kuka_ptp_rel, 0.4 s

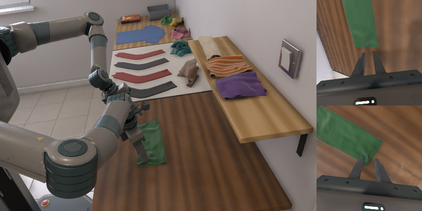R joints 78 29 -99 109 -113 75 62, 572 -81 814, 15 6 -99, 37 -93 0, 39. L joints 84 45 -122 128 -153 66 14, 559 208 799, 53 -6 -85, -85 0 -53, 25. Torso joints 709. Base. Camera 643 -810 1528, 2 83 -56, 99 -10 -11

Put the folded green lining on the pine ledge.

R: PTP_REL {A1 2.20, A2 -1.94, A3 1.89, A4 -2.56, A5 5.36, A6 3.30, A7 2.37}
R: GRIP(43.2)
L: PTP_REL {A1 7.63, A2 2.17, A3 0.45, A4 -1.97, A5 17.62, A6 -4.19, A7 -8.96}
